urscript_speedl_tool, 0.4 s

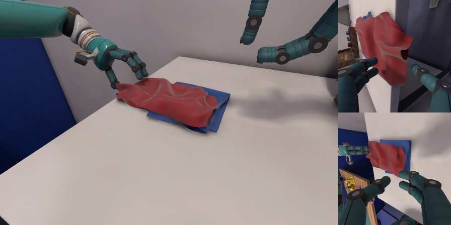R 127 52 241, -51 82 26, 74 57 -36, 15, tips 0 -17 145, 12 16 147, -12 16 146. L -95 192 408, 72 58 -37, -52 81 26, 63, tips 0 41 146, 12 -40 147, -12 -40 147. Base. Head 26 35. Camera 192, 0 58 82, 100 0 0

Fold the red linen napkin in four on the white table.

speedl(in_tool([0.000, 0.000, 0.000, 0.00, 0.00, 0.00]), a=5) # right
rq_move(224) # right
set_thumb([0.000, 0.000, 0.000]) # right
set_index([0.000, 0.000, 0.000]) # right
set_middle([0.000, 0.000, 0.000]) # right
speedl(in_tool([0.001, -0.019, 0.026, 0.00, 0.00, 0.00]), a=5) # left
rq_move(126) # left
set_thumb([0.000, 0.000, 0.000]) # left
set_index([0.000, 0.000, 0.000]) # left
set_middle([0.000, 0.000, 0.000]) # left
set_base([0.000, 0.000, 0.000])
set_head([0.00, 0.00])
